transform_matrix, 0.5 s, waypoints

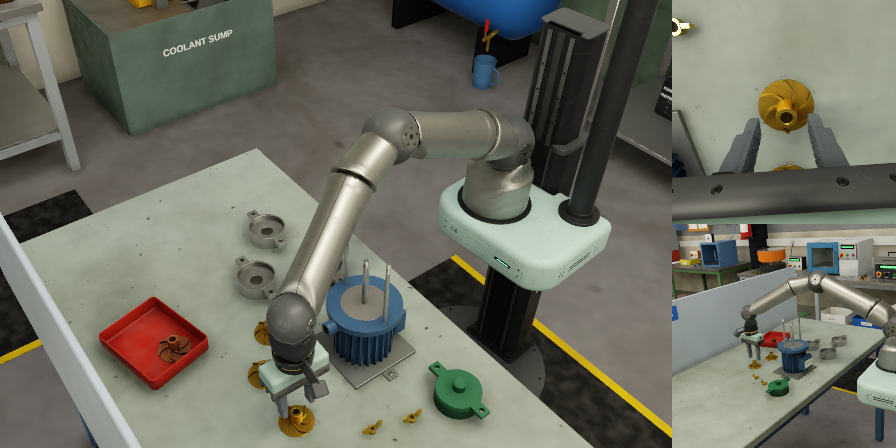R 697 115 55, -1 0 -100, 100 -9 -1, 44. Base. Camera 1121 710 1117, -49 -57 -66, -76 65 1
matrix: 0.095 0.995 -0.005 0.697 0.995 -0.095 0.000 0.115 -0.001 -0.005 -1.000 0.055; gripper: 0.044
base: 0.000 0.000 0.000

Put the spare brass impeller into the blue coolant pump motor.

matrix: 0.065 0.998 0.001 0.700 0.998 -0.065 0.000 0.115 0.000 0.001 -1.000 0.037
base: 0.000 0.001 0.000
